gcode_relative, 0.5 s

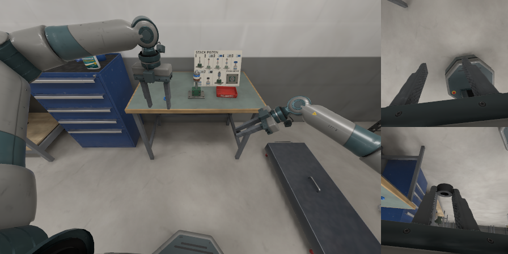R 626 -164 915, 2 71 -71, -100 3 0, 32. L 586 211 1072, 0 0 -100, -1 -100 0, 72. Base. Head 8 45. Camera 136 11 1417, 69 10 -71, 14 -99 0

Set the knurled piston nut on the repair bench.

T1 G91 G1 X0.5 Y0.3 Z-0.3 A0.0 B0.0 C0.0 S20.4
T2 G91 G1 X0.6 Y0.3 Z-0.4
M100 (base) 35.9 1.4 -0.1
